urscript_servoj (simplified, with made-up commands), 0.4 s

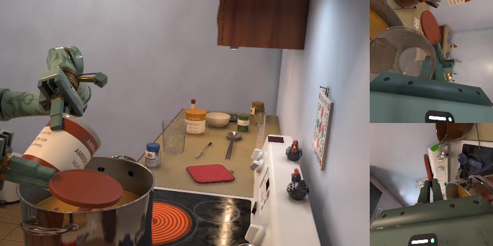R joints 123 70 -106 122 53 -50 -9, 577 -281 360, 95 19 -26, -25 -4 -97, 9. L joints 98 4 -58 77 -120 73 51, 536 -156 412, 32 -81 -50, -18 -57 80, 8. Torso joints 370. Base. Camera 914 -835 635, -17 95 -27, 98 19 4
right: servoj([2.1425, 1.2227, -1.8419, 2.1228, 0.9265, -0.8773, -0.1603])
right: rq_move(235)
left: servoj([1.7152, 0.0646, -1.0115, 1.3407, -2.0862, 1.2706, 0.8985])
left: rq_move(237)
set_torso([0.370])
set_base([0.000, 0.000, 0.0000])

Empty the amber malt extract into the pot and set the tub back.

right: servoj([2.1428, 1.2207, -1.8416, 2.1230, 0.9271, -0.8788, -0.1591])
right: rq_move(255)
left: servoj([1.9683, -0.0175, -1.2170, 1.1980, -2.0964, 1.5097, 0.7084])
left: rq_move(255)
set_base([0.000, 0.000, 0.0001])
